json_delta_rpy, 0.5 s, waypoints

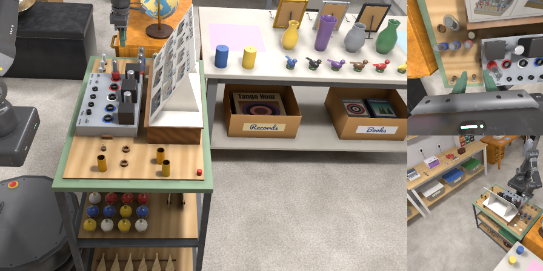R 492 348 207, 0 0 -100, 2 -100 0, 37. Base. Camera 713 -1134 1068, 7 73 -68, 100 -3 7

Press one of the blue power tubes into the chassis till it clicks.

{"arm": {"position": {"x": 58.9, "y": 130.4, "z": -72.7}, "rotation": {"roll": 0.2, "pitch": -0.1, "yaw": 0.0}, "grip": 0.36}}
